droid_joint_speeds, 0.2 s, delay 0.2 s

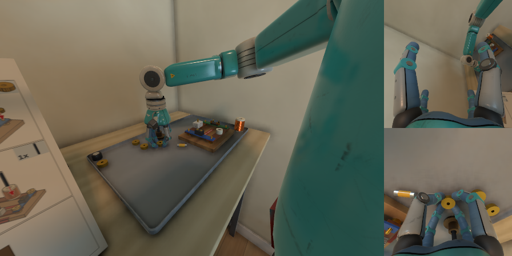R joints 56 60 -63 97 -103 81 -133, 469 -312 17, 1 0 -100, 100 1 1, 22, tips 0 -18 123, 19 0 123, 0 18 123, -17 0 123. L joints 62 39 -28 139 -121 50 -73, 339 -20 424, 28 -96 -7, -92 -25 -29, 126, tips 0 73 123, 73 0 123, 0 -73 123, -73 0 123. Torso joints 423. Base. Head -51 24. Camera 135 -72 250, 57 -71 -41, -78 -62 0

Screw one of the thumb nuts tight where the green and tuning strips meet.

[0.13, 0.20, 0.12, 0.14, 0.22, 0.19, 0.01, 0.96, 0.000, 0.000, 0.000, 0.000, 0.000, 0.000, 0.000, 0.000, 0.000, 0.000, 0.000, 0.000, 0.00, 0.00, 0.00, 0.00, 0.00, 0.00, 0.00, 0.00, 0.000, 0.000, 0.000, 0.000, 0.000, 0.000, 0.000, 0.000, 0.000, 0.000, 0.000, 0.000, 0.000, 0.000, 0.000, 0.00, 0.00, 0.00]
